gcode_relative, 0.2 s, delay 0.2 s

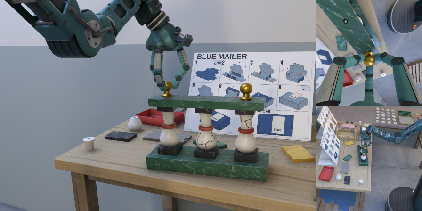R 623 20 234, -1 1 -100, -65 76 1, 25, tips 0 -21 151, 19 11 151, -17 10 151. Base. Camera -180 -496 428, 80 54 -25, 55 -83 -6

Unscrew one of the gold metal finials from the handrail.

G91 G1 X0.0 Y-0.4 Z0.3 A-0.1 B-0.2 C9.9 S9.9
